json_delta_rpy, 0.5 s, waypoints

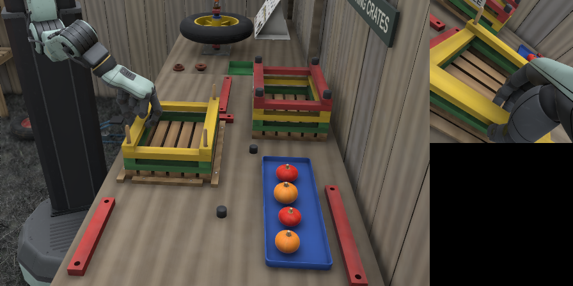R 491 220 953, -2 1 -100, 41 91 0, 27, tips 19 31 149, 31 78 150, 8 78 150, -14 51 67. Base. Camera 1505 81 1483, -81 28 -52, 33 94 0

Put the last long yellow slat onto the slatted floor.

{"arm": {"position": {"x": 26.5, "y": -30.4, "z": 45.0}, "rotation": {"roll": 0.0, "pitch": -0.1, "yaw": 0.0}, "grip": 0.36, "thumb": {"thumb_x": 0.0, "thumb_y": -7.5, "thumb_z": 0.0}, "index": {"index_x": 0.0, "index_y": 9.7, "index_z": 0.1}, "middle": {"middle_x": 0.0, "middle_y": 8.7, "middle_z": 0.1}, "ring": {"ring_x": 0.0, "ring_y": -1.0, "ring_z": 5.0}}}
